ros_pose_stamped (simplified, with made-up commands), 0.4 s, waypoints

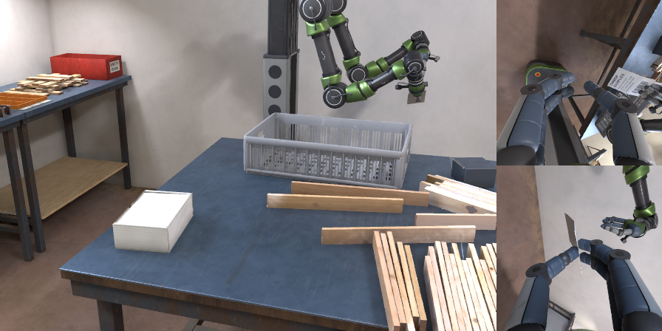R 517 -86 223, 4 91 -41, -22 40 89, 0, tips 0 -8 144, 12 6 146, -12 6 146. L 526 171 229, 2 -46 -89, 22 -86 45, 13, tips 0 16 146, 12 -15 147, -12 -15 147. Base. Camera 525 -2495 717, -29 89 -34, 95 31 -1
right_pose: {position: {x: 0.5166, y: -0.0864, z: 0.2231}, orientation: {x: -0.081, y: 0.834, z: 0.540, w: 0.074}}
right_gripper: {position: 0.0000}
right_thumb: {thumb_x: 0.0000, thumb_y: -0.0075, thumb_z: 0.1440}
right_index: {index_x: 0.0115, index_y: 0.0058, index_z: 0.1456}
right_middle: {middle_x: -0.0115, middle_y: 0.0060, middle_z: 0.1458}
left_pose: {position: {x: 0.5262, y: 0.1713, z: 0.2287}, orientation: {x: 0.965, y: 0.112, z: -0.016, w: 0.237}}
left_gripper: {position: 0.0133}
left_thumb: {thumb_x: 0.0000, thumb_y: 0.0156, thumb_z: 0.1457}
left_index: {index_x: 0.0115, index_y: -0.0150, index_z: 0.1468}
left_middle: {middle_x: -0.0115, middle_y: -0.0146, middle_z: 0.1468}
base: {forward: 0.0000, left: 0.0000, turn_left: 0.000}

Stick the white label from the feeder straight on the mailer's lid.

right_pose: {position: {x: 0.4910, y: 0.0086, z: 0.2274}, orientation: {x: -0.237, y: 0.799, z: 0.552, w: -0.006}}
right_thumb: {thumb_x: 0.0000, thumb_y: -0.0037, thumb_z: 0.1427}
right_index: {index_x: 0.0115, index_y: 0.0013, index_z: 0.1437}
right_middle: {middle_x: -0.0115, middle_y: 0.0013, middle_z: 0.1437}
left_pose: {position: {x: 0.5087, y: 0.2060, z: 0.2245}, orientation: {x: 0.960, y: 0.144, z: 0.000, w: 0.241}}
left_gripper: {position: 0.0131}
left_thumb: {thumb_x: 0.0000, thumb_y: 0.0152, thumb_z: 0.1459}
left_index: {index_x: 0.0115, index_y: -0.0148, index_z: 0.1468}
left_middle: {middle_x: -0.0115, middle_y: -0.0141, middle_z: 0.1471}
base: {forward: 0.0000, left: 0.0000, turn_left: 0.001}
